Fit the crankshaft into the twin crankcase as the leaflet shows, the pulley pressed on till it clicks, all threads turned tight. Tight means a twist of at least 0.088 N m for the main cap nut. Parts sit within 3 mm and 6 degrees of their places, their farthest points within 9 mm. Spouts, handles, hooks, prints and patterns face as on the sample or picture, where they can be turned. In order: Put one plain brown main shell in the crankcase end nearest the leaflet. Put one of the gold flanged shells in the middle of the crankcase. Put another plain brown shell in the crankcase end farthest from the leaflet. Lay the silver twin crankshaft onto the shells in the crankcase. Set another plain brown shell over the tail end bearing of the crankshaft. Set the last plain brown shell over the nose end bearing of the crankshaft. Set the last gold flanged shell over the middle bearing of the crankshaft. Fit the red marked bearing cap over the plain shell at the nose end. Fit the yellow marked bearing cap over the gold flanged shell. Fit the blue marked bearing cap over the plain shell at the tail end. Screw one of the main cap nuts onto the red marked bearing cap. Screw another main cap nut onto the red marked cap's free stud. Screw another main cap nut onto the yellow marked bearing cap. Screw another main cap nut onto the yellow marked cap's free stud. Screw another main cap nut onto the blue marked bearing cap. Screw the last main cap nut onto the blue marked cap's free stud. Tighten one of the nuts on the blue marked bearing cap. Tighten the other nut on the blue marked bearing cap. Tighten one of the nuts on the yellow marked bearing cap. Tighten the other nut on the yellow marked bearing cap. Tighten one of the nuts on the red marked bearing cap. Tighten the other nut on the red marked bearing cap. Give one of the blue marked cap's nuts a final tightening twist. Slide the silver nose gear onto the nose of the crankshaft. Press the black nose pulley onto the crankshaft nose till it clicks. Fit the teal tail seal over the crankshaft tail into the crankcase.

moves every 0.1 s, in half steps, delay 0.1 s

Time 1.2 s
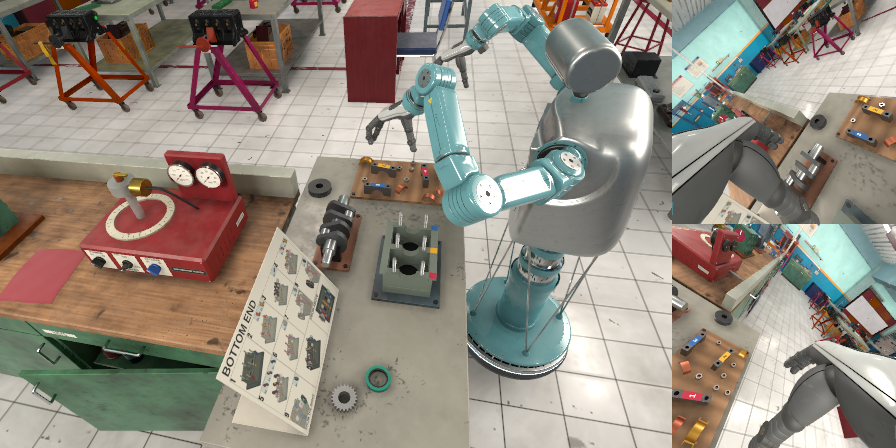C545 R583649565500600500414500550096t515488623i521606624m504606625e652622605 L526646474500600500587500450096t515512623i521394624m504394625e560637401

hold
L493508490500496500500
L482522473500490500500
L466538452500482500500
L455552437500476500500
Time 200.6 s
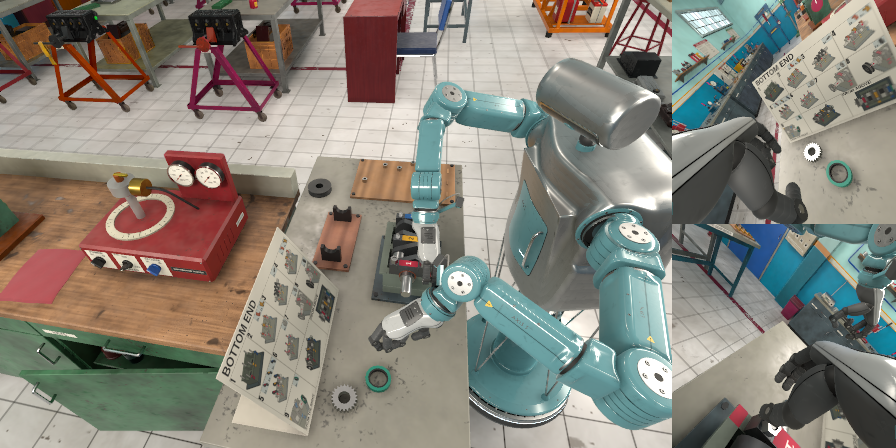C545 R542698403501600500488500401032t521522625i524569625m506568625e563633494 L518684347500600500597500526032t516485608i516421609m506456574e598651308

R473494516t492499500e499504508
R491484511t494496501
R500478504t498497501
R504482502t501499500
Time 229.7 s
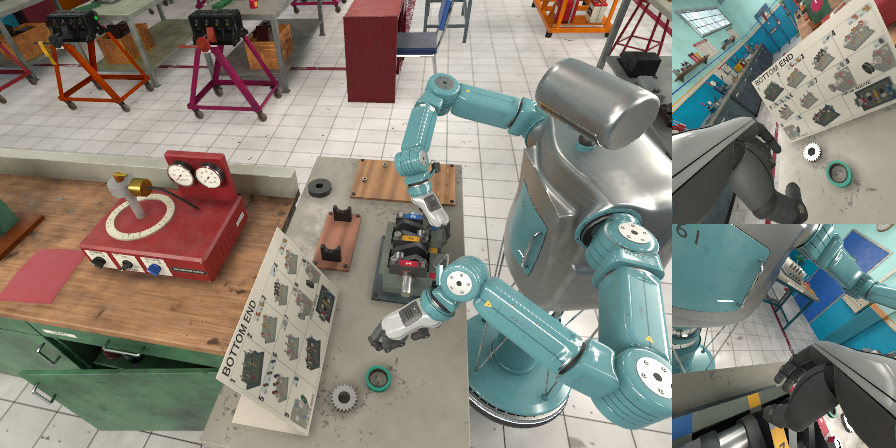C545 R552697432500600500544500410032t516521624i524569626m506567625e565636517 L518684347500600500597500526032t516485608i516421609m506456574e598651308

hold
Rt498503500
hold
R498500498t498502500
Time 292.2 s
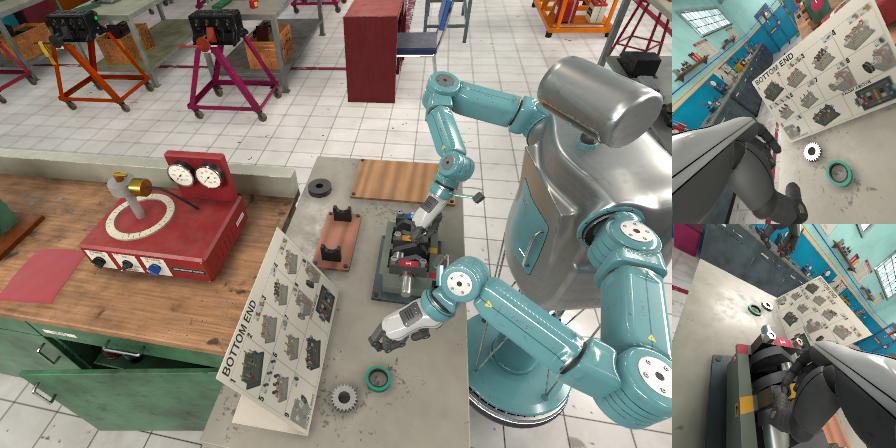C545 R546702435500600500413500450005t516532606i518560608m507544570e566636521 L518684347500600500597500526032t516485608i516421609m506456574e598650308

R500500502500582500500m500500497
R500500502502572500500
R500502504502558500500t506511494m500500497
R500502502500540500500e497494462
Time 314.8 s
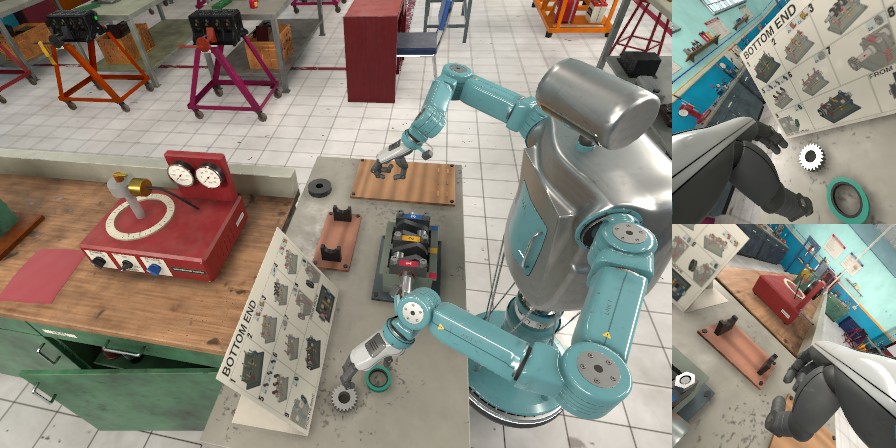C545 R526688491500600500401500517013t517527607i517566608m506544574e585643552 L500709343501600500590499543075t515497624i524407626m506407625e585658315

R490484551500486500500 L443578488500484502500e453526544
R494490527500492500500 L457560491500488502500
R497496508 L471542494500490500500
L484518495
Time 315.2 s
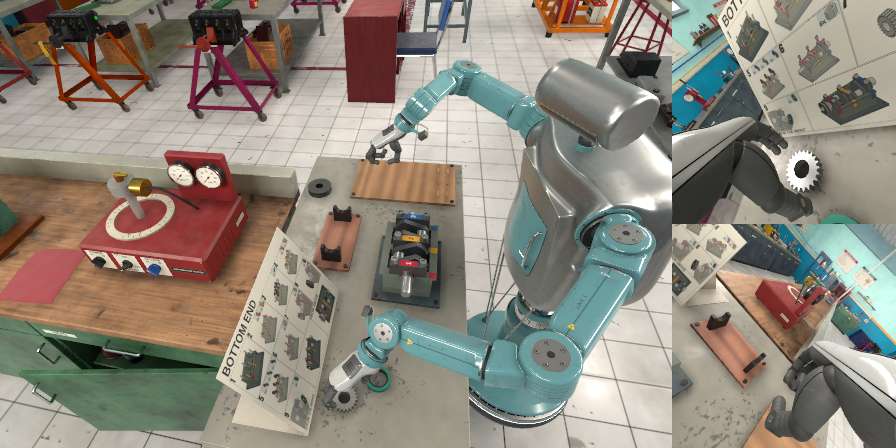C545 R523684503500600500400500505013t517527607i517566608m506544574e593644559 L489725341501600500585499553074t515497624i523408626m506408625e576664324

R500500500 L494506498
L500500500498500502500
hold
hold
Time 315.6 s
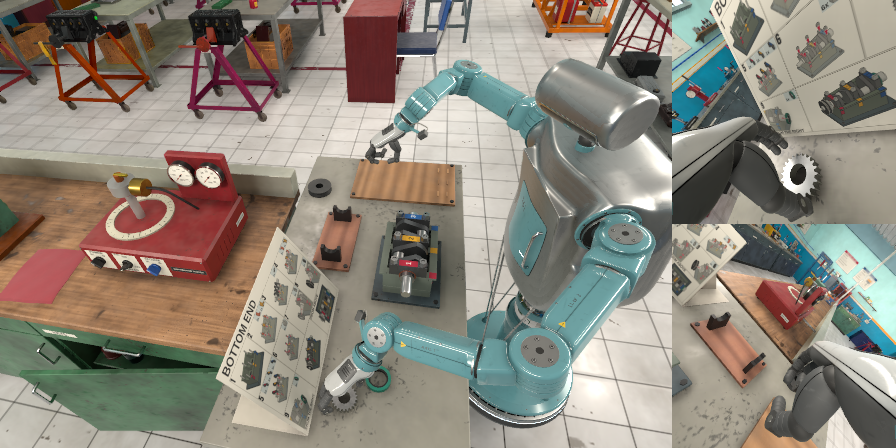C545 R523684503500600500400500505013t517527607i517566608m506544574e593644559 L487728341500600500584500555075t515498624i523408626m506408625e574666326

L500512500
L500524502
L500528502
L500524502t500497500i500502500m500503500
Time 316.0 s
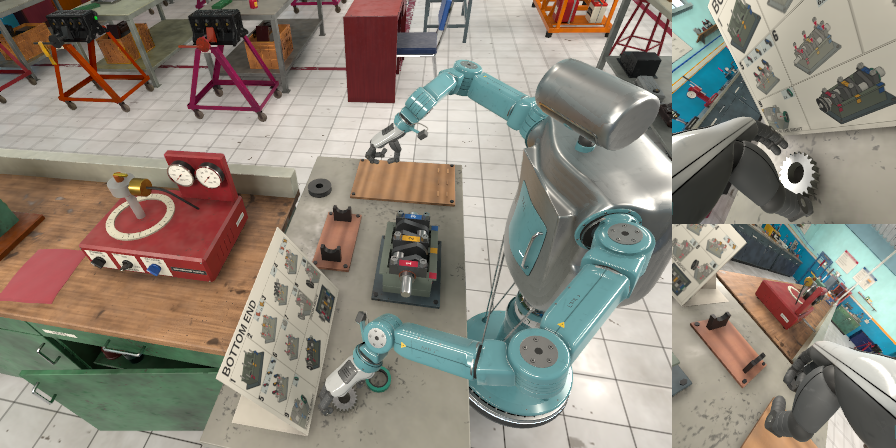C545 R523684503500600500400500505013t517527607i517566608m506544574e593644559 L487730341500600500584500555075t515498624i523408626m506408625e574667327

L500516500t500495500i500504500m500505500
Li500504500m500505500
Lt500495500i500504500m500505500
Lt500496500i500504500m500505500
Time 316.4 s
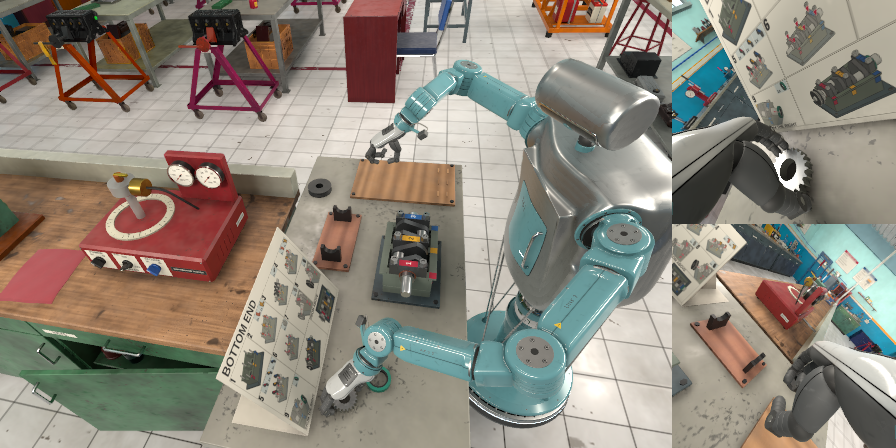C545 R523684503500600500400500505013t517527607i517566608m506544574e593644559 L487734341500600500584500555067t515494624i523411626m506412625e574668327

Lt500496500i500504500m500505500
Lt500496500i500504500m500505500
Lt500496500i500504500m500505500
Lt500501500i500504500m501500500
Li500505500m500499500
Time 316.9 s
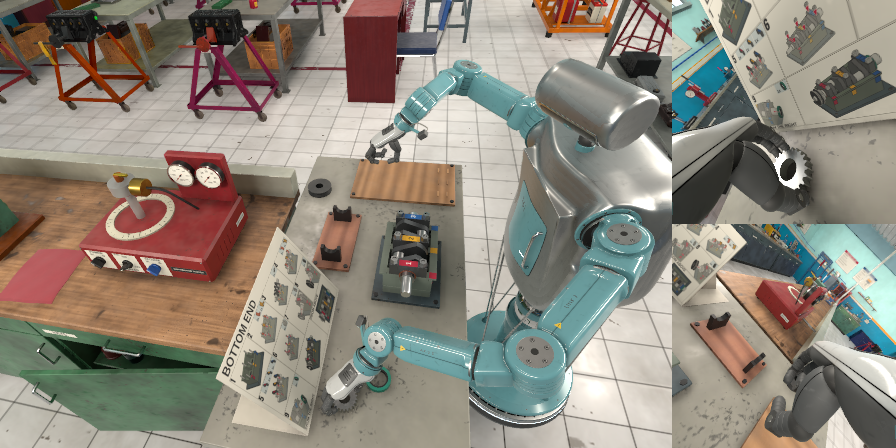C545 R523684503500600500400500505013t517527607i517566608m506544574e593644559 L487734341500600500584500555057t516490624i523418626m506419625e574668327

Lt500499500i501500500m500501500
Lt500489499i500503499m499506499
Lt501479498i499507499m500510498
Lt501474496i499511499m500512497
hold
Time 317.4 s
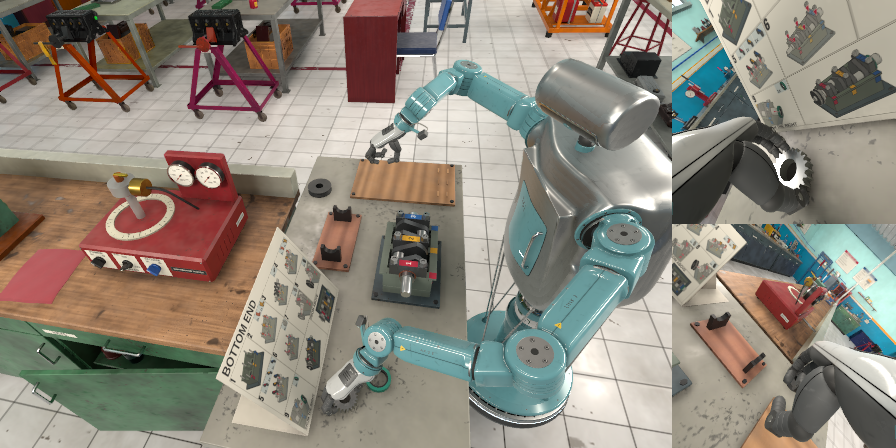C545 R523684503500600500400500505013t517527607i517566608m506544574e593644559 L487734341500600500584500555054t515488624i524419625m506419625e574668327

Lt501475496i499513499m500514497
hold
L500498500502500500500
L500488500
L502474502502500500500
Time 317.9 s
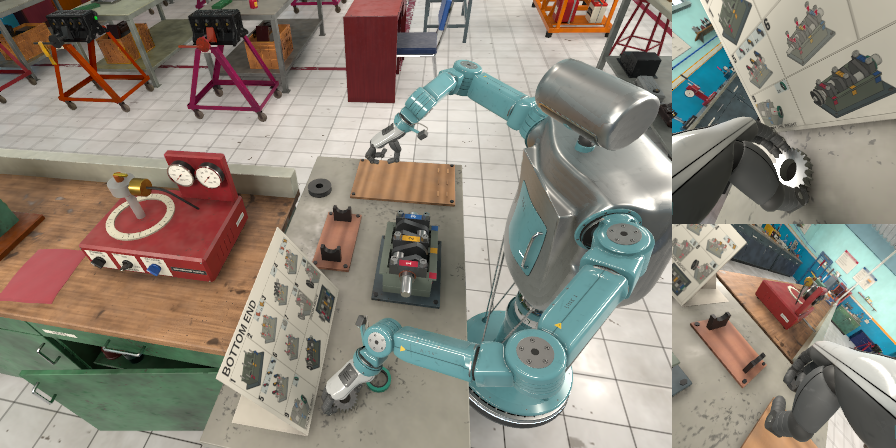C545 R523684503500600500400500505013t517527607i517566608m506544574e593644559 L487734341500600500584500555053t515488624i524420625m507420625e574668327

L507452508508500499500
L513430515516500497500
L520408523524498494500e518460477
L526396530531496492500e518456477
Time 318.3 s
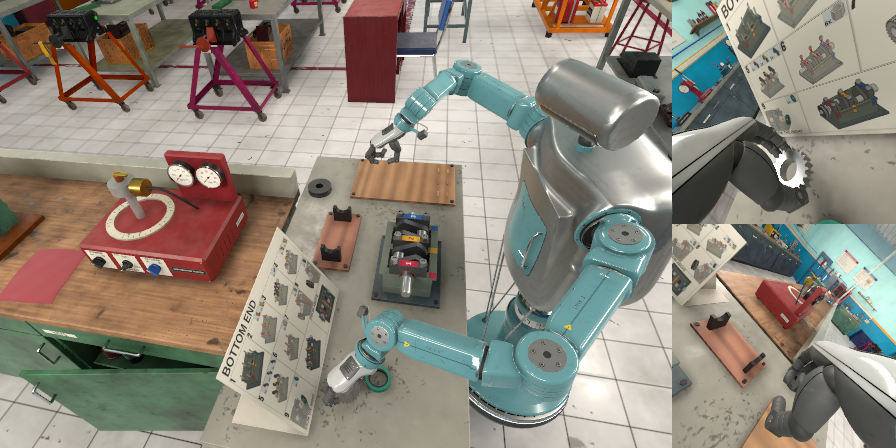C545 R523684503500600500400500505013t517527607i517566608m506544574e593644559 L489723343502600508583494555053t515488624i524420626m507420625e575665324

L533392534537496491500e520462476
L537394539543496489500e519468481
L543398545549494486500
L548406551553494486500
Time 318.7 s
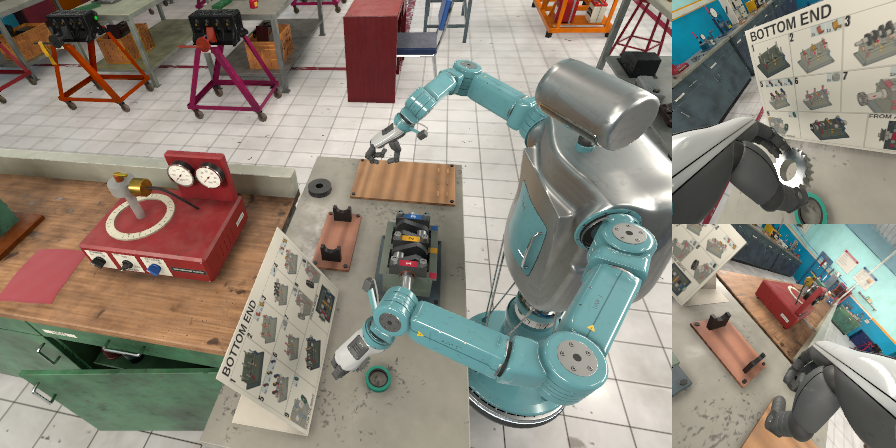C545 R523684503500600500400500505013t517527607i517566608m506544574e593644559 L496700352508593536581473553053t515488624i524420626m507420625e580657319

L552416554559494484500
L554426558563496481500t503475495
L557446562565496479500
L559466564567496479500
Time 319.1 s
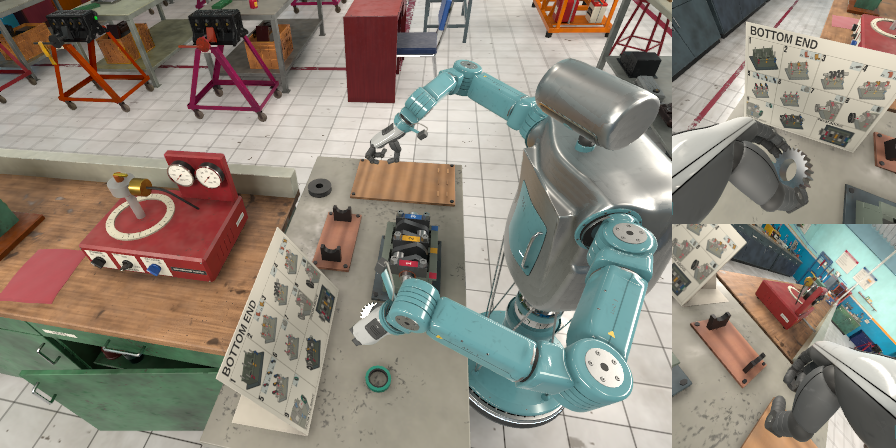C545 R523684503500600500400500505013t517527607i517566608m506544574e593644559 L508683365515568572574444538053t515488624i524420626m507420625e585655315

L559492566567496477500
L559518566567496477500e542526477
L552554560561498480500
L546584551551498482500
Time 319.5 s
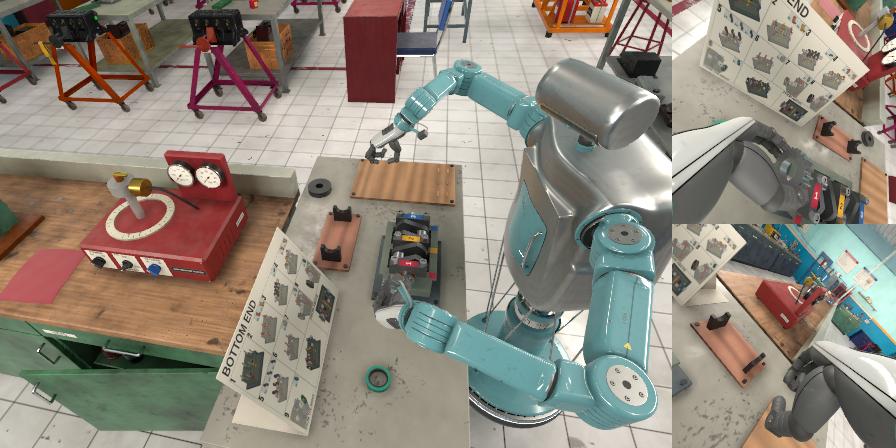C545 R523684503500600500400500505013t517527607i517566608m506544574e593644559 L520681380521525595563422507053t516487624i524420626m507420625e593659310

L531606536535498487500
L518610523522498492500
L511598515512500495500
L507576516
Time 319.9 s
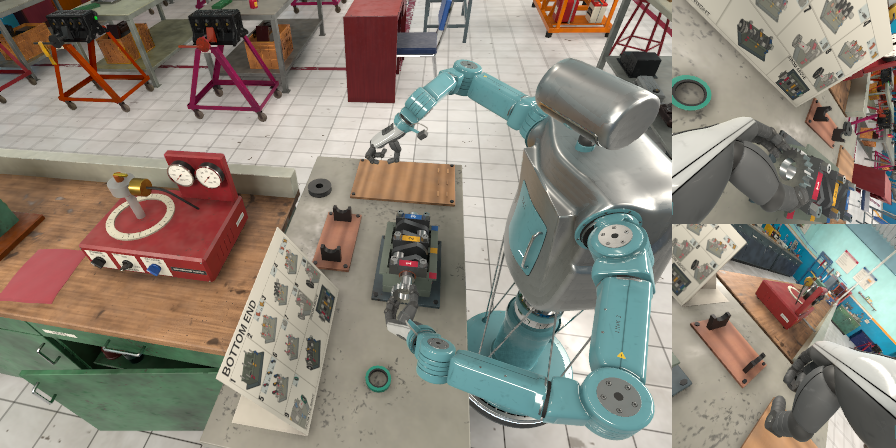C545 R523684503500600500400500505013t517527607i517566608m506544574e593644559 L526702387521501598556418489053t516487624i524420626m507420625e598669310

L505552518
L503534520
L503518512
L502506504
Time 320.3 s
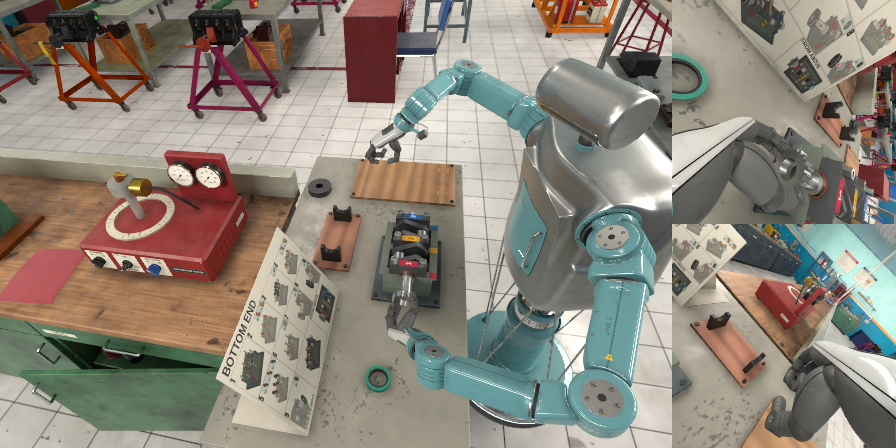C545 R523684503500600500400500505013t517527607i517566608m506544574e593644559 L527712391521500598556418488053t516487624i524420626m507420625e596674312

hold
hold
hold
L502498506500498502500
L503500512
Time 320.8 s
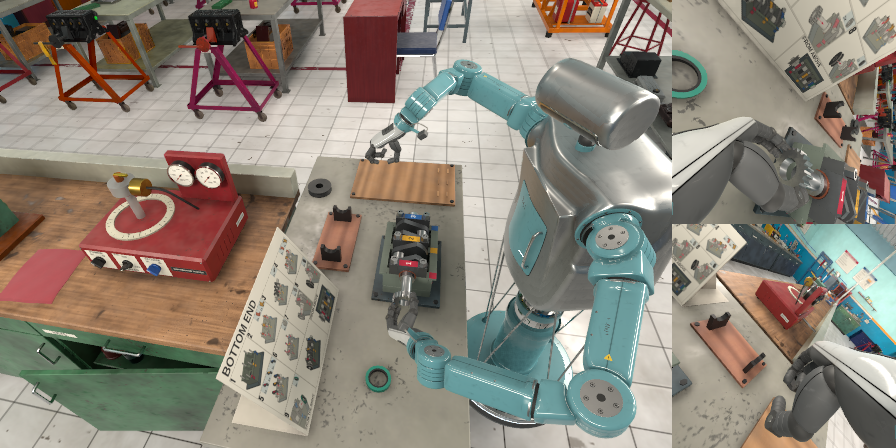C545 R523684503500600500400500505013t517527607i517566608m506544574e593644559 L527713391521500598556418488053t516487624i524420626m507420625e596675312

L505500514500500502500
L505500514500500502500
L503498510
L503498508
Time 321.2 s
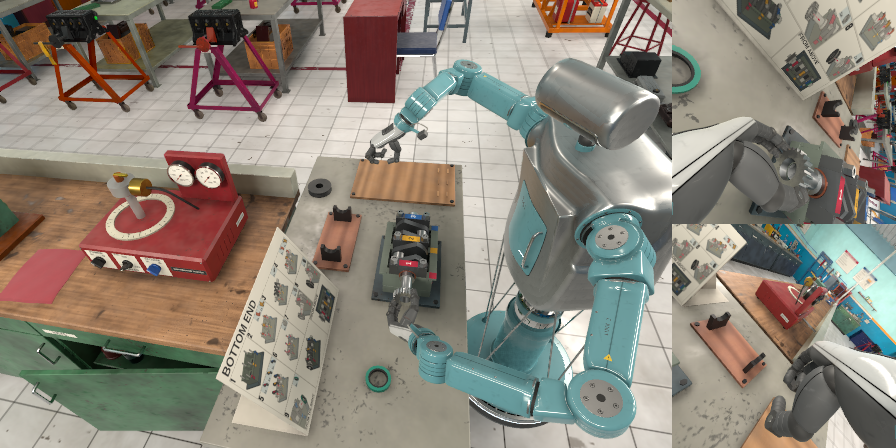C545 R523684503500600500400500505013t517527607i517566608m506544574e593644559 L528713394520500598557419488053t516487624i524420626m507420625e596675312

L501498508e496494500
L500500506
hold
hold
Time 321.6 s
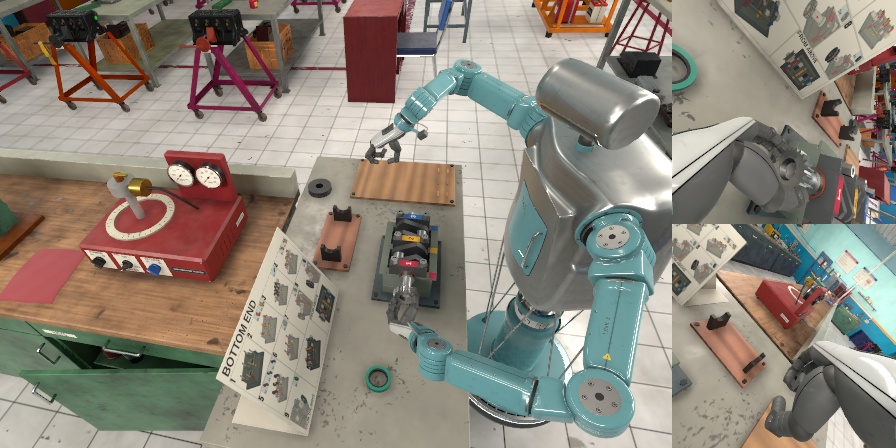C545 R523684503500600500400500505013t517527607i517566608m506544574e593644559 L528713395520500598557419488053t516487624i524420626m507420625e596674312

Lt501476496
hold
L502498502
L503498510
L503498518
L506498524
L506500524
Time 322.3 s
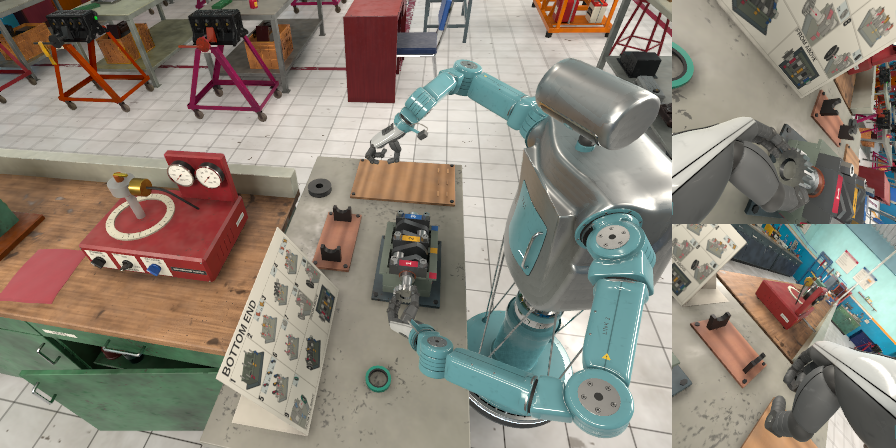C545 R523684503500600500400500505013t517527607i517566608m506544574e593644559 L529713397520500598557419488053t516487624i524420626m507420625e595675312

L506500524
L503500520t501482498i498509499m500510498
L503500514t500494500i499503500m500504500
Lt500501500i500499500m500499500
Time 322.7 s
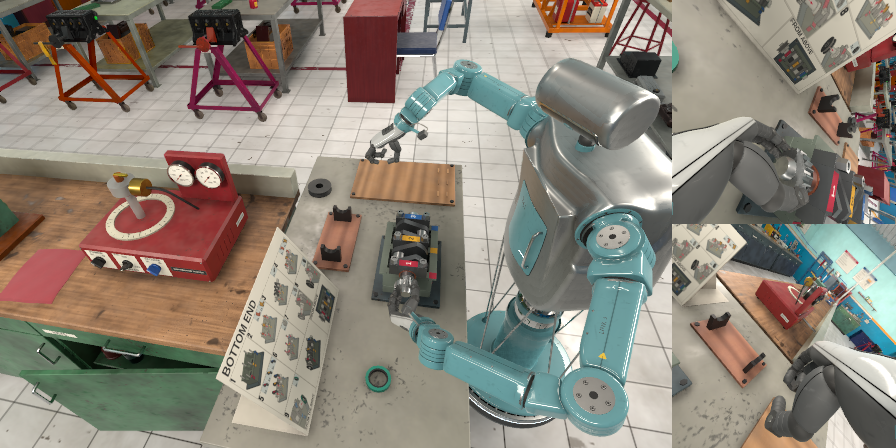C545 R523684503500600500400500505013t517527607i517566608m506544574e593644559 L529713401520500598558419489053t516488624i524420626m507420625e594675313

Li501498500m500498500
Lt500501500i500498500m500498500
Lt500502500i500498500m500498500
Lt500506500i500495500m500495500
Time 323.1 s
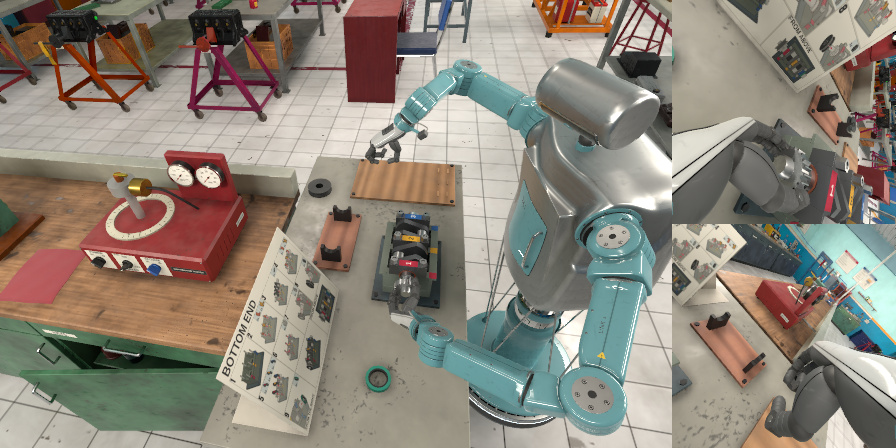C545 R523684503500600500400500505013t517527607i517566608m506544574e593644559 L530713402520500598557419488057t516489624i524418626m507418626e594675313

Li500494500m500494500
Lt499503500i500497500m500496500
Lm500499500
L500500496
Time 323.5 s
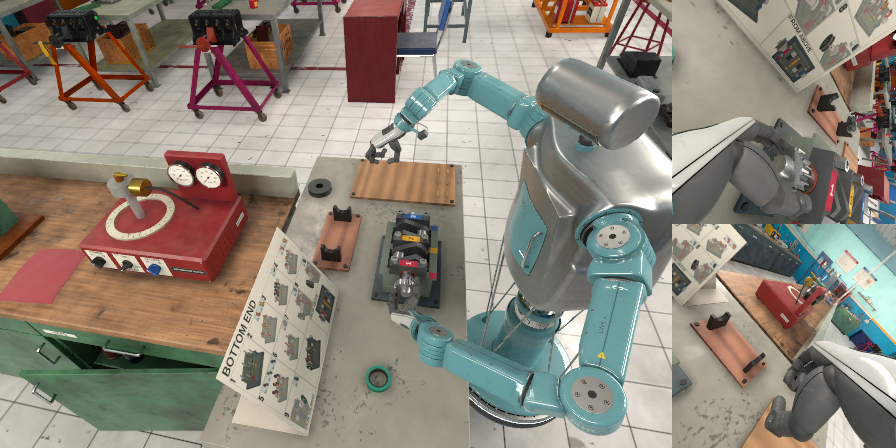C545 R523684503500600500400500505013t517527607i517566608m506544574e593644559 L530713402520500598557419488068t516495624i524412626m507412626e594675313

L497500488
L495500480
L494500478
L497500480t500497500i500502500m500503500
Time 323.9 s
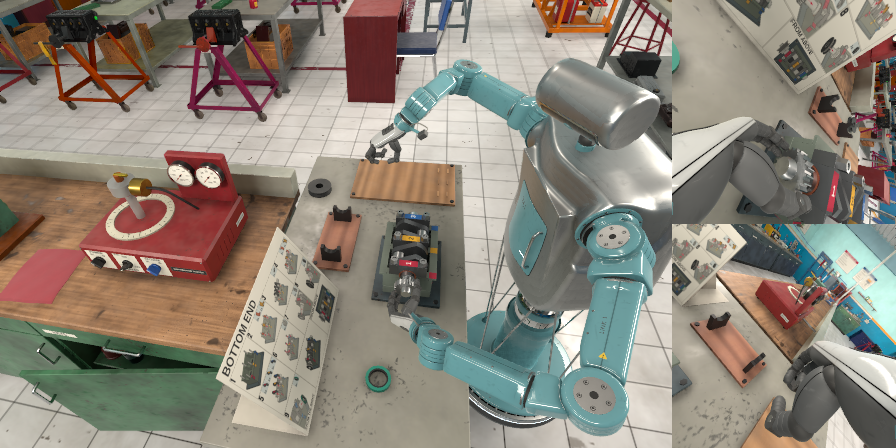C545 R523684503500600500400500505013t517527607i517566608m506544574e593644559 L529713400520500598557419488067t515495624i524412626m507412626e595675313

L499500488t500491500i500507500m500508500
L500500494t500488500i500511500m500512500
Lt500488500i500511500m500512500
Lt500490500i500511500
